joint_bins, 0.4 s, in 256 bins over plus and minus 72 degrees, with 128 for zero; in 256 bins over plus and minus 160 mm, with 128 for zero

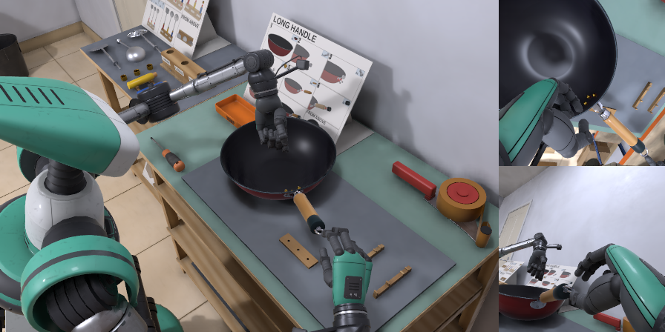R joints 39 29 16 90 125 -78 -44, 559 -250 178, 14 94 -31, 40 23 89, 24, tips 15 27 124, 23 66 125, 6 66 125, -10 40 66, -22 39 59. L joints 96 31 -51 81 96 -98 123, 598 38 186, -18 -91 -37, -19 -34 92, 5, tips 18 -32 107, 18 -62 108, 6 -44 74, -10 -41 66, -21 -39 60. Torso joints 108. Base. Camera 262 -769 952, 21 70 -68, 93 -36 -8

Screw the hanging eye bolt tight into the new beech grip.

126 124 124 133 123 135 130 63 128 128 128 128 128 128 128 128 128 128 128 128 128 128 128 128 128 128 128 128 128 128 13 128 128 128 128 128 128 128 128 128 128 128 128 128 128 128 128 128 128 128
